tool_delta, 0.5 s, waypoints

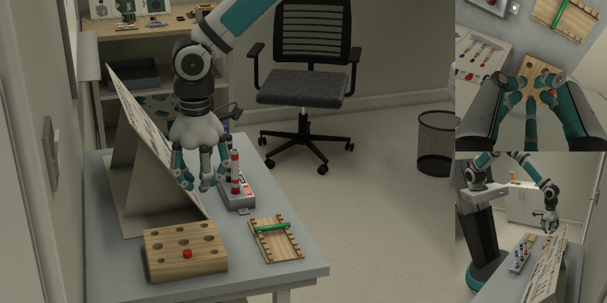R -72 561 1015, 0 100 1, -29 1 -96, 30, tips 0 -23 147, 22 -7 146, 13 19 146, -14 19 146, -22 -7 146. Base. Camera 714, -1 44 90, 100 3 0

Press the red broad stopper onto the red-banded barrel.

R504600534499500500499i500500500m501501499r500500500l499500500 B500500500
